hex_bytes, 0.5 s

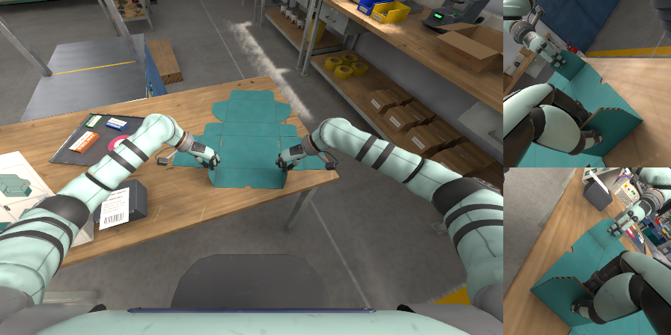R 114 540 347, -7 100 1, -100 -7 3, 0, tips 13 32 104, 17 42 106, 3 43 105. L -142 541 356, 7 100 0, -100 7 3, 0, tips 13 -33 104, 18 -44 105, 3 -44 105. Base. Head 0 52. Camera 1403, 0 84 55, 100 0 0

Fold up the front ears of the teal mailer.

80181F7FE809800800FFF80080080080080080080080080080081F804809800800FFF8008008008008008008008008007FF6B9895800800
